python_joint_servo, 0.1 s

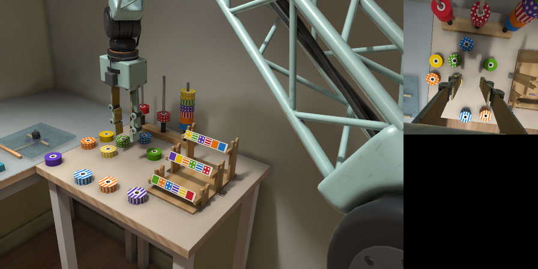R joints 29 56 80 0 44 61, 836 -454 98, 1 -1 -100, -100 -1 -1, 60. Torso joints 182. Base. Camera 100 252 596, 48 -76 -44, -83 -56 7
arm.servo_j([0.510, 0.969, 1.400, -0.008, 0.763, 1.060])
arm.gripper.move(0.060)
torso.move(0.182)
base.move(0.000, 0.000, 0.000)

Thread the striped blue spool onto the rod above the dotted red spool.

arm.servo_j([0.460, 0.944, 1.468, 0.005, 0.732, 1.100])
